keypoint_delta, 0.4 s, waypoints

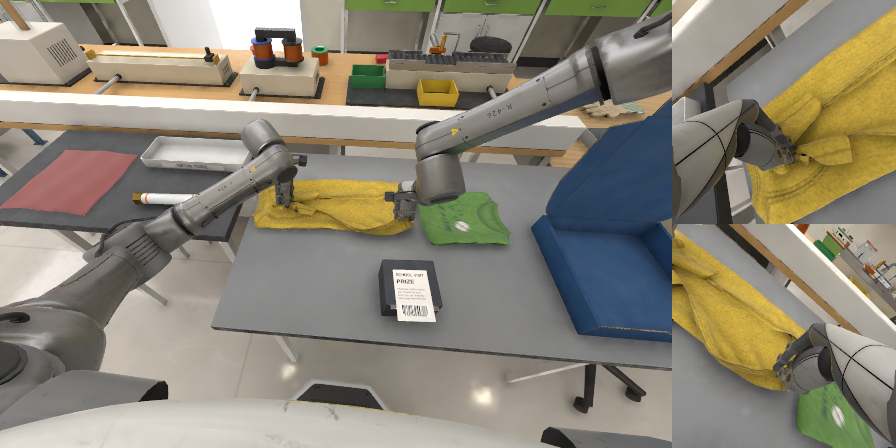R 176 553 436, 0 99 -12, 2 12 99, 0, tips 20 56 130, 28 63 136, 6 59 134, -11 56 131. L -145 589 530, -1 94 -35, -2 -35 -94, 0, tips 17 -43 136, 26 -55 136, 4 -51 134, -11 -51 131. Base. Head 6 53. Camera 618, 0 80 60, 100 0 0

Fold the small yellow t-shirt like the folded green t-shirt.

R504495517498499489498501498t502524484i493475488m500491495r500500500 Lt506454475i492526487m501509495r500499500 B500500500 E500500
